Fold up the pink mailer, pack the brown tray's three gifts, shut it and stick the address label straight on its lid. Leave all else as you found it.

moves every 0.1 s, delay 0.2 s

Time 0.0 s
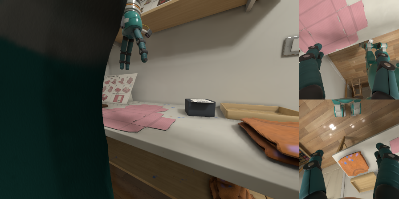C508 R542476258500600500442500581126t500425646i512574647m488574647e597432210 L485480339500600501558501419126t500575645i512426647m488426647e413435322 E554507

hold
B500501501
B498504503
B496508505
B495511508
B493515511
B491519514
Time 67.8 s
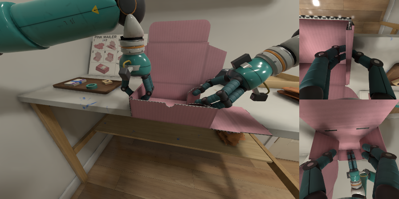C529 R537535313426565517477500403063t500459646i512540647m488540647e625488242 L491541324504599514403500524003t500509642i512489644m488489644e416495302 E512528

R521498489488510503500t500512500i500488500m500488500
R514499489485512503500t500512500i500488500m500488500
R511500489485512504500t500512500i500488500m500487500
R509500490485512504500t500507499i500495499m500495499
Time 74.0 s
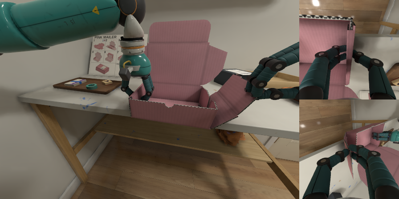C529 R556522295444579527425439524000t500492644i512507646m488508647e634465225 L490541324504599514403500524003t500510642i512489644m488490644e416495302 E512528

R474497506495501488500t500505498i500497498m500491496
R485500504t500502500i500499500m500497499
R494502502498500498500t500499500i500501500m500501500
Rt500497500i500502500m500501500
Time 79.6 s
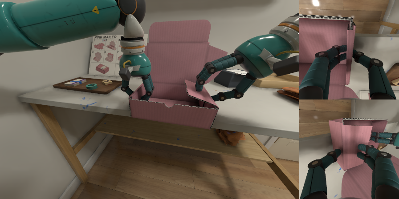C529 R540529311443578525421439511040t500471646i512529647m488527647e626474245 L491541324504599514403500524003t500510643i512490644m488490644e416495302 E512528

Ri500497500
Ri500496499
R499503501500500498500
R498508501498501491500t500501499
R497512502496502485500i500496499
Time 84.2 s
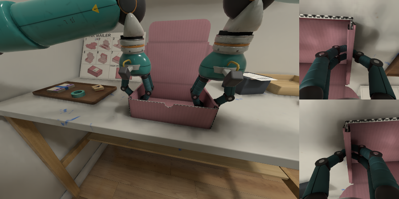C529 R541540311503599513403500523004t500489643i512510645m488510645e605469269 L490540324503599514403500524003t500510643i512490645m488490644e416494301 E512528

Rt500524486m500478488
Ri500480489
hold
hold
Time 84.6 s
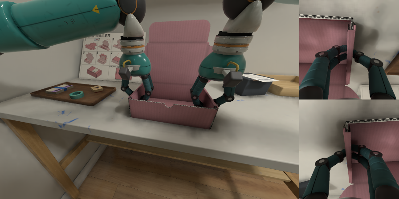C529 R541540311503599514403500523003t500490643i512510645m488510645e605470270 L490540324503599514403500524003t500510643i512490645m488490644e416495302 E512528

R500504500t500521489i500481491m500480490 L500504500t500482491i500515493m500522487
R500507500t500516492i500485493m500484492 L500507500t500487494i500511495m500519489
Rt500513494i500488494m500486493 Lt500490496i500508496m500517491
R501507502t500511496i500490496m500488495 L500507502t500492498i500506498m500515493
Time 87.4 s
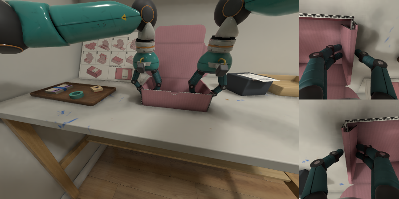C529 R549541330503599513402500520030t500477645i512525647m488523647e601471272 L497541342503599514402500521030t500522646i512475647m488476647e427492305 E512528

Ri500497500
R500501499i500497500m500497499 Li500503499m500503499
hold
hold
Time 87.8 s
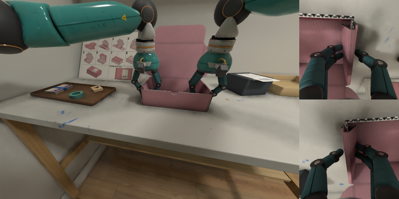C529 R548541330503599513402500520028t500477645i512523647m488522647e601471272 L497541342503599514402500521027t500522646i512477647m488478647e427492305 E512528

Ri500498499
Li500502499m500502499
Rt500504501m500499500 L501499500501503501500t500508500i500494499m500493499
Rt500504500i500499500 L502498501503509501500t500513499i500486499m500486499
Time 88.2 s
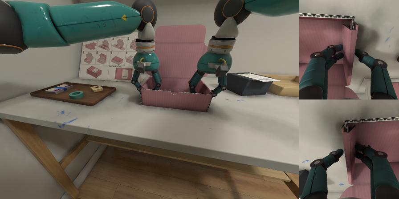C529 R548541330503599513402500520027t500477645i512522647m488521647e601471272 L497541342503599514402500521027t500522646i512478647m488479647e427492305 E512528

Rt500505500m500501500 L502497502505513501500i500485499m500485499
Rt500506500m500500499 L502496502505514502500i500488499m500492500
R499501500m500499500 L503496502505514502500t500503500i500493500
R499502499t500505500i500499500m500500501 L503496502505514502500m500500501
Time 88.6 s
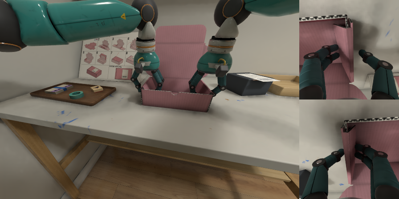C529 R548541330503599513402500520023t500482646i512522647m488521647e601471272 L498540342503598519406497534051t500534645i512465646m488466646e427491306 E512528

R499503499t500501500m500500501 L502495502506514502500
R499504499500499500500t500512495i500490497m500491497 L502492502508515503500i500501501
R499504500t500523488i500480493m500482493 L502491502509516503500i500503500
Rt500529482i500475489m500476489 L502491502509516503500i500504500
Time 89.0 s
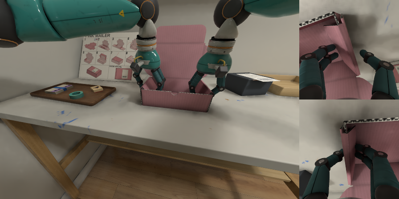C529 R548542329503599513402500520019t500486646i512521647m488521647e601471272 L499538343505596526416490553056t500536645i512459646m488465647e426489306 E512528

R500500500t500521487i500480491m500481492 L501491502510516504500i500504500
Rt500522487i500478491m500480492 L500490502511515504500t500499500i500501501m500501500
L500490500511515505500t500493499i500506500m500505499
L499490500510515505500t500487498i500511499m500510499
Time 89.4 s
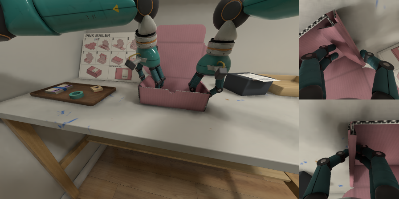C529 R548542329503599513402500520003t500494642i512515645m488514645e601471272 L500533344508592539432476569056t500536645i512460646m488465647e423486306 E512528

R501500500500500500500t500523486 L500493500509515506500t500485497i500515498m500511498
L501495500506515508500t500492498i500510499m500506499
R499500500 L502497500504516509500t500493499i500508499m500505499
L504498500503516509500t500496500i500505500m500502501e501489502
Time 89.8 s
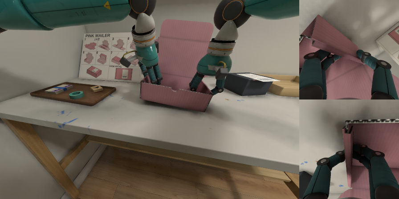C529 R548542329503599513402500520003t500493643i512514645m488513645e601471272 L500530345510586550451460577038t500526644i512468646m488475645e420484306 E512528

L504500499503517509500t500498500i500502500m500500501e502490502
Rt500525484m500484492 L505501498502517509500t500498500i500499500m500498501e503492502
L505503498501513508500t500498500
L504502497500508504500t500497500m500498501
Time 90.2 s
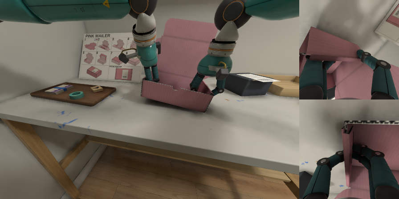C529 R549543329503599513402500520003t500492644i512514645m488512644e601472272 L501529345510584553476451584038t500529645i512470646m488477646e420480307 E512528

L503503496499505502500t500503499i500497500m500491500
hold
Lm500493500
L502502497499500499500i500497500
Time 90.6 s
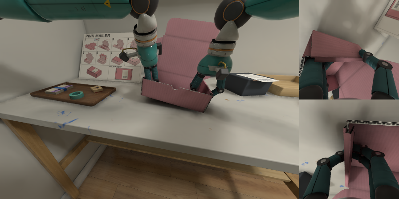C529 R549543329503599513402500520003t500492644i512514645m488512644e601472272 L501529345510584553483449584047t500534645i512470646m488471646e421478308 E512528

Ri500479490m500485494 L500503498497494496500
L499504498496489493500
L498504499496486492500t500493500i500500501m500506500
L497503500496485492500t500493501i500501500
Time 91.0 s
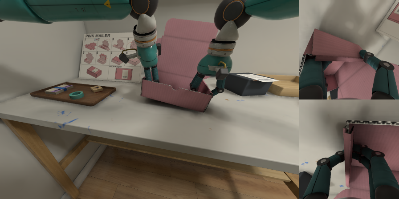C529 R548543329503599513402500520003t500493644i512514645m488512644e601472272 L501530345510586551475453585050t500535645i512468646m488467646e421479307 E512528

L497503501496485493500
L497504500495486492500
L497505499494486492500
L498505500493486492500
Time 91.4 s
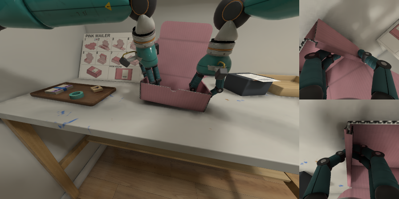C529 R548543329502599513402500520003t500493643i512514645m488513645e601472272 L499531345509588547451462579044t500530646i512467647m488472646e420483307 E512528

Rt500524485m500483492 L498506499492486492500
L498506499492486492500
L498506499492487492500
L499507499492487492500
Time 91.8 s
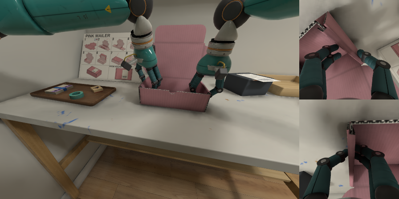C529 R548543329503599513402500520003t500493643i512514645m488513645e601472272 L499534344511591539432478570042t500529646i512467647m488473646e420486305 E512528

L499508499492487492500t500505499m500495500
L498508499492487492500t500507499i500497500m500493500
L498508499492487492500t500506500e494506497
L498506499494490494500
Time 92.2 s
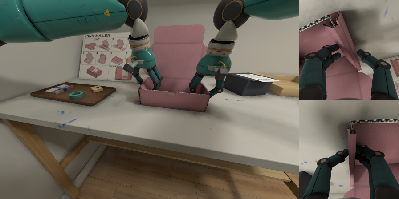C529 R548543329503599513402500520003t500494643i512514645m488514645e601472272 L498537344516594531417495556044t500531645i512468646m488471646e418490304 E512528

L499503499497495497500
L500500500i500499501
hold
hold
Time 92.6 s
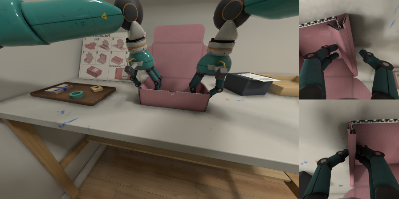C529 R548542329503599513402500520003t500494643i512514645m488514645e601471272 L498538343519595526411505546052t500535645i512465646m488466646e417492303 E512528

Li500501500
L501499500499501496500t500502500i500499500m500498500
L503497500497502490500
L503495501496503489500t500501500i500501500m500500501
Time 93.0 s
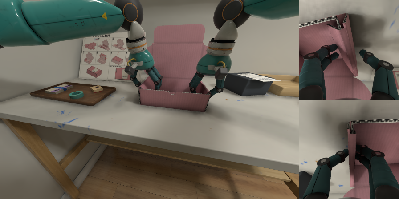C529 R548542329503599513402500520003t500494643i512514645m488514645e601471272 L498538343520595525412506546053t500535645i512464647m488466646e417492303 E512528

L501493501499504492500t500499500i500502500m500501500
L499492501503506497500i500503500m500501500
L498491502506507501500i500503500
L497490502507507504500i500503500
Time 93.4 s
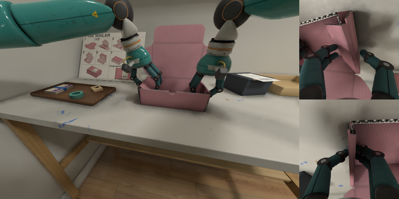C529 R548542329503599513402500520003t500494643i512514645m488514645e601471272 L499536343533592522416519550054t500536645i512464647m488465647e413493301 E512528

L496491502508507505500
Rt500523486i500478489m500482491 L496491502508507505500
L495491502508507505500i500502499
L496493501506505504500
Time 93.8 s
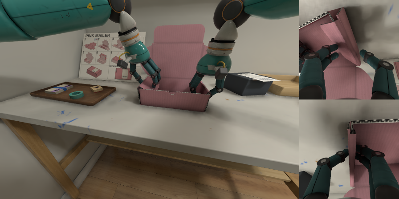C529 R548542329503599513402500520003t500494643i512514645m488514645e601471272 L497532344531591528421508561053t500536646i512465647m488466647e411490302 E512528

L499497500503503502500
hold
hold
L504499500505504504500
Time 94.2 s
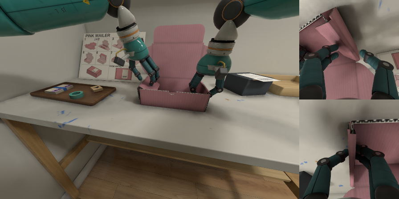C529 R548542329503599513402500520003t500494643i512514645m488513645e601471272 L496529345529590533425500566052t500536646i512466646m488466647e410488302 E512528

L508499500510509509500
L507499500512511510500
L504500500512512510500i500500501
L501501500511512511500
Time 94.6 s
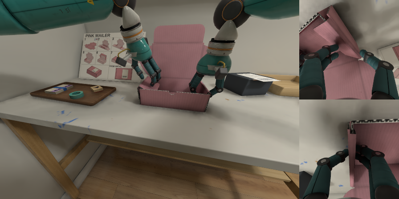C529 R548542329503599513402500520003t500494643i512514645m488513645e601471272 L498529345524589539431487572052t500536645i512467646m488466647e412487303 E512528

L501502500510512511500
L501503500509512512500i500501500
L502502500508513512500
L502501500507513512500
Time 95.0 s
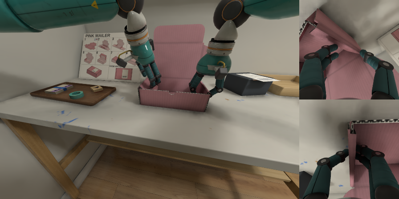C529 R548542329503599513402500520003t500494643i512514645m488514645e601471272 L499529345520585548446468578053t500536645i512465647m488466647e414485304 E512528

L501501500506513513500i500503499
L501501501504514513500
Rt500522487 L501501501503514511500i500504499e504489503
L500501500502509507500
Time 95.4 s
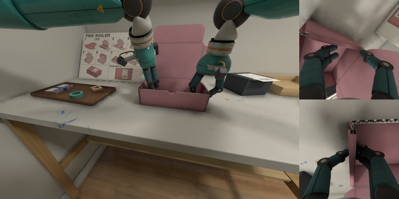C529 R548542329503599513402500520003t500494643i512514645m488514645e601471272 L500529345513583554473450582054t500536645i512464647m488466647e417483306 E512528

hold
Li500504500
hold
hold
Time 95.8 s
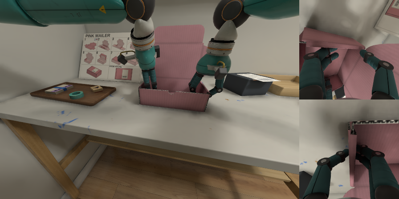C529 R548542329502599513402500520003t500494643i512514645m488514645e601471272 L500530345512583555486446583053t500536645i512465646m488466647e419480307 E512528

L499500501499501500500
L499500502499502501500i500504499
Ri500477488 L498500502499502501500
L498501501499501501500
L498501500499501501500
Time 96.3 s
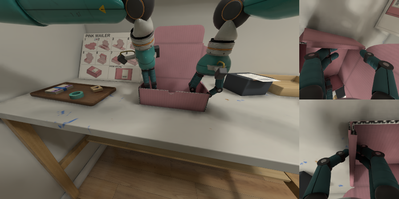C529 R548542329502599513402500520003t500494643i512514645m488514645e601472272 L500530345512583554488447584053t500536645i512465647m488466647e419480307 E512528

L499500500
Li500503500
hold
hold
